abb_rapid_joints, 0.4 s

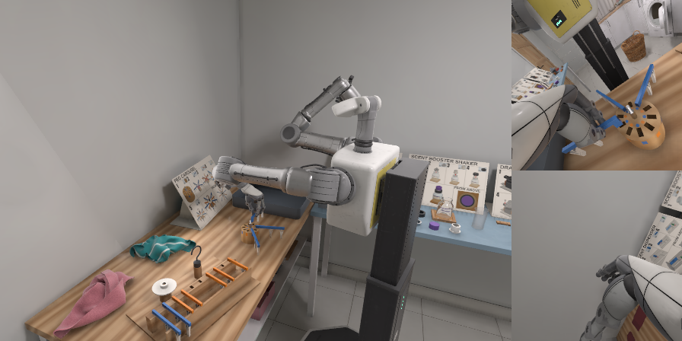R joints 90 10 47 131 -54 -98 65, 440 -543 653, 95 -30 8, -24 -88 -42, 104, tips 9 -10 133, 25 112 135, 7 113 135, -11 113 131. L joints 86 25 -107 61 -37 83 51, 548 6 110, -7 -2 -100, 96 27 -7, 3, tips 17 -40 134, 26 -58 136, 6 -60 136, -11 -46 60. Torso joints 774. Base. Camera -325 1138 893, 57 -74 -36, -79 -61 0
T_ROB_R: MoveAbsJ [90.1,10.2,47.2,130.9,-54.3,-98.0,64.8], vmax, fine, tool0;
T_ROB_R: g_MoveTo 103.7;
T_ROB_R: Set_thumb [8.8,-10.0,133.1];
T_ROB_R: Set_index [24.9,112.3,134.9];
T_ROB_R: Set_middle [6.5,112.7,135.3];
T_ROB_R: Set_ring [-11.4,113.1,131.3];
T_ROB_L: MoveAbsJ [86.0,25.4,-106.8,60.7,-36.7,82.6,51.1], vmax, fine, tool0;
T_ROB_L: g_MoveTo 3.4;
T_ROB_L: Set_thumb [16.7,-39.5,134.4];
T_ROB_L: Set_index [26.3,-58.4,135.9];
T_ROB_L: Set_middle [6.4,-59.9,135.5];
T_ROB_L: Set_ring [-10.8,-46.4,59.9];
Set_torso [774.2];
Set_base [0.0,0.0,0.0];

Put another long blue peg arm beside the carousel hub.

T_ROB_R: MoveAbsJ [90.1,10.2,47.3,130.9,-54.2,-98.0,64.8], vmax, fine, tool0;
T_ROB_R: Set_thumb [8.8,-9.9,133.1];
T_ROB_R: Set_index [24.9,112.2,134.9];
T_ROB_L: MoveAbsJ [84.6,28.1,-105.6,64.3,-36.6,78.4,52.2], vmax, fine, tool0;
T_ROB_L: g_MoveTo 0.0;
T_ROB_L: Set_thumb [18.4,-53.2,129.9];
T_ROB_L: Set_index [24.1,-50.9,133.1];
T_ROB_L: Set_middle [6.0,-54.3,133.2];
T_ROB_L: Set_ring [-10.8,-46.2,60.1];
